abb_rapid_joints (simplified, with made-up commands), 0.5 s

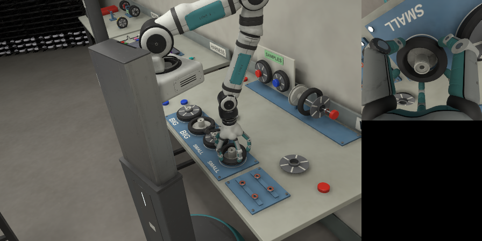R joints 35 69 134 0 -22 -33, 243 -127 52, 0 0 -100, 100 -3 0, 115, tips 0 -65 147, 62 -21 147, 39 53 147, -39 53 147, -62 -20 147. Torso joints 932. Base. Camera -529 -981 957, 46 72 -53, 77 -61 -17
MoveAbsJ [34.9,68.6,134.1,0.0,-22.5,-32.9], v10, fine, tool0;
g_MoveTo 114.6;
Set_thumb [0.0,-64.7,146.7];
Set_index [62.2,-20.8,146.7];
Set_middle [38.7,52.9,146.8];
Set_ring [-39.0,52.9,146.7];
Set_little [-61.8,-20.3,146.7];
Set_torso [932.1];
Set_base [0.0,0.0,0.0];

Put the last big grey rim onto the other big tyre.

MoveAbsJ [39.4,60.2,132.6,0.0,-12.6,-37.4], v150, fine, tool0;
g_MoveTo 87.7;
Set_thumb [0.0,-52.2,146.8];
Set_index [46.8,-15.0,146.8];
Set_middle [29.2,40.6,146.8];
Set_ring [-29.1,39.9,146.8];
Set_little [-46.3,-14.8,146.7];
Set_base [0.0,0.1,0.0];
